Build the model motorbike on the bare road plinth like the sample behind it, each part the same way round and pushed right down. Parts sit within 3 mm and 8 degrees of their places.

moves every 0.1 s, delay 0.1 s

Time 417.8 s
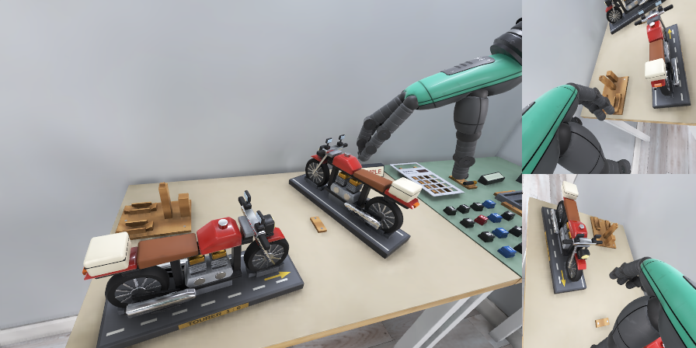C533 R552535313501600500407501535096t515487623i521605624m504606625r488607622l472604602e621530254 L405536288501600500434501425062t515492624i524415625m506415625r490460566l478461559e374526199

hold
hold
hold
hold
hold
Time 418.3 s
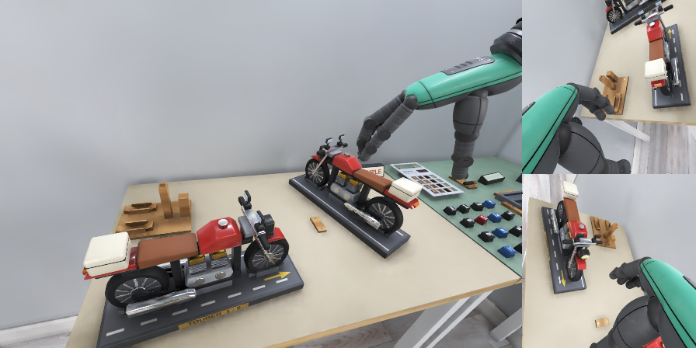C533 R552535313501600500407501535096t515487623i521605624m504606625r488607622l472604602e621530254 L405536288501600500434501425062t515492624i524415625m506415625r490460566l478461559e374526199

hold
hold
hold
hold
hold
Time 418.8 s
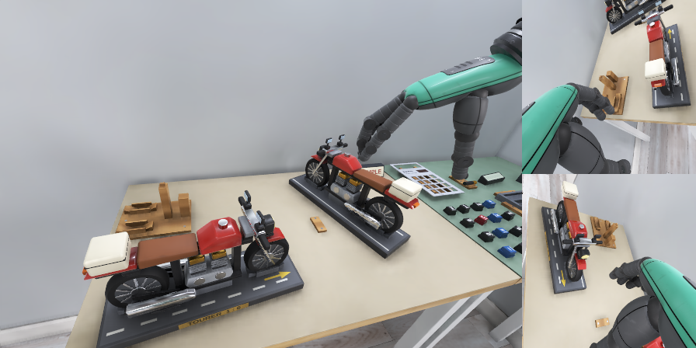C533 R552535313501600500407501535096t515487623i521605624m504606625r488607622l472604602e621530254 L405536288501600500434501425062t515492624i524415625m506415625r490460566l478461559e374526199

done
